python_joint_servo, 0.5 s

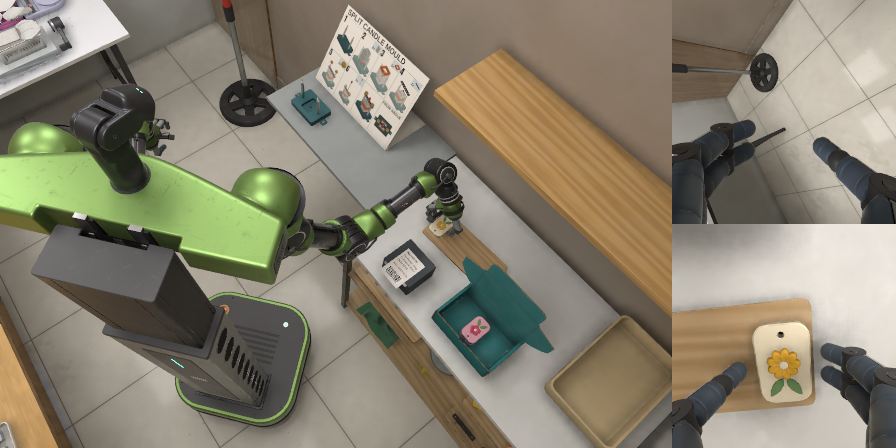R joints 40 25 74 -40 -95 -98, 450 -625 830, 0 0 -100, 61 79 0, 67, tips 0 -43 146, 12 41 147, -12 41 147. L joints 21 11 91 -1 -104 -15, 580 392 807, 60 7 -80, -79 -9 -60, 53, tips 0 36 145, 12 -34 147, -12 -34 147. Torso joints 617. Base. Camera -329 -442 2271, 43 9 -90, 23 -97 1
right.servo_j([0.703, 0.440, 1.293, -0.701, -1.662, -1.711])
right.gripper.move(0.067)
right.move_thumb(0.000, -0.043, 0.146)
right.move_index(0.012, 0.041, 0.147)
right.move_middle(-0.012, 0.041, 0.147)
left.servo_j([0.369, 0.188, 1.580, -0.014, -1.817, -0.262])
left.gripper.move(0.053)
left.move_thumb(0.000, 0.036, 0.145)
left.move_index(0.012, -0.034, 0.147)
left.move_middle(-0.012, -0.034, 0.147)
torso.move(0.617)
base.move(0.000, 0.000, 0.000)

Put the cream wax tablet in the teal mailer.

right.servo_j([0.703, 0.440, 1.280, -0.700, -1.652, -1.702])
right.gripper.move(0.061)
right.move_thumb(0.000, -0.038, 0.146)
right.move_index(0.012, 0.037, 0.147)
right.move_middle(-0.012, 0.037, 0.147)
left.move_index(0.012, -0.035, 0.147)
left.move_middle(-0.012, -0.035, 0.147)
